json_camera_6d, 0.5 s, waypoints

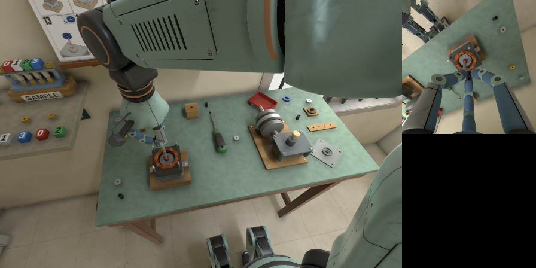R -114 11 459, 0 59 81, -64 -62 45, 9, tips 0 -12 147, 11 6 147, -12 6 147. Base. Camera 571, 0 -59 -81
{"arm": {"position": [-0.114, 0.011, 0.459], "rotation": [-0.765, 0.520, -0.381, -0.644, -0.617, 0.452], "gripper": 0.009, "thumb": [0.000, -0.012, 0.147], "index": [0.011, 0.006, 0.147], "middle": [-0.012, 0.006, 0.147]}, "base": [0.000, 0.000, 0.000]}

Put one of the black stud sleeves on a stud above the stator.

{"arm": {"position": [-0.074, -0.001, 0.508], "rotation": [-0.897, 0.358, -0.259, -0.442, -0.724, 0.529], "gripper": 0.000, "thumb": [0.000, -0.010, 0.146], "index": [0.007, 0.005, 0.145], "middle": [-0.008, 0.005, 0.145]}, "base": [0.000, 0.000, 0.000]}
